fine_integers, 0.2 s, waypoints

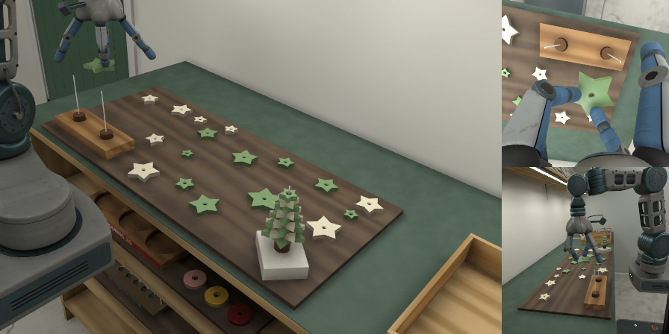R 409 284 201, 0 0 -100, 58 82 0, 25, tips 0 -21 157, 104 0 153, 0 23 158, -109 0 150. Base. Camera -202 -710 639, 64 54 -54, 67 -74 6
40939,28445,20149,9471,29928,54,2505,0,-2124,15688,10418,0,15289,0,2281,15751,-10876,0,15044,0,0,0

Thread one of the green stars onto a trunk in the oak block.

37269,31125,19737,8621,30184,-13,1012,0,116,14424,10184,0,15354,0,-1153,13615,-10870,0,15041,0,1,-2
